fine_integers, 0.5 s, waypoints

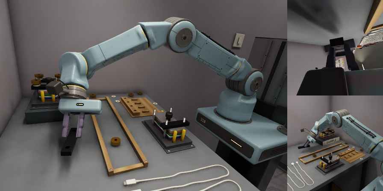R 772 64 64, 18 65 -74, -96 27 0, 21. Camera 769 461 318, -42 -84 -34, -91 41 11
77182,6431,6390,-15064,19818,5905,2092

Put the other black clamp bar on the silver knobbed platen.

65296,4998,8936,-22224,14013,8783,1210
